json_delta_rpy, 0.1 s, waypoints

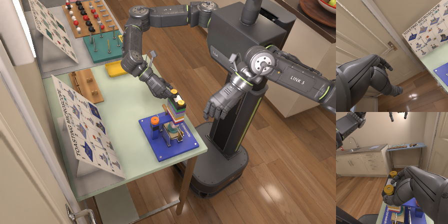R 412 5 245, -73 23 -65, 30 95 0, 22, tips 12 16 104, 12 65 105, 5 37 62, -8 34 55, -18 33 50. L 471 280 420, 0 0 -100, -100 4 0, 33, tips 13 -8 105, 12 -70 105, 5 -37 62, -9 -34 56, -18 -32 50. Base. Camera 926 606 1046, -41 -50 -76, -81 58 6

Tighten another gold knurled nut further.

{"right": {"position": {"x": -0.1, "y": 1.5, "z": -0.5}, "rotation": {"roll": 0.0, "pitch": 0.1, "yaw": 10.0}, "thumb": {"thumb_x": 0.1, "thumb_y": 0.0, "thumb_z": 0.0}, "index": {"index_x": -0.3, "index_y": -0.5, "index_z": 0.0}, "middle": {"middle_x": 0.0, "middle_y": 0.0, "middle_z": 0.1}, "ring": {"ring_x": 0.0, "ring_y": 0.0, "ring_z": 0.1}, "little": {"little_x": 0.3, "little_y": -0.3, "little_z": -0.8}}, "left": {"position": {"x": 0.1, "y": 0.6, "z": -0.1}, "thumb": {"thumb_x": -0.1, "thumb_y": -0.4, "thumb_z": 0.0}, "index": {"index_x": 0.0, "index_y": -0.1, "index_z": 0.0}, "middle": {"middle_x": 0.0, "middle_y": 0.0, "middle_z": 0.1}, "ring": {"ring_x": 0.0, "ring_y": 0.0, "ring_z": 0.1}, "little": {"little_x": 0.8, "little_y": 0.2, "little_z": -0.6}}, "base": {"forward": 0.0, "left": -0.2, "turn_left": 0.0}}
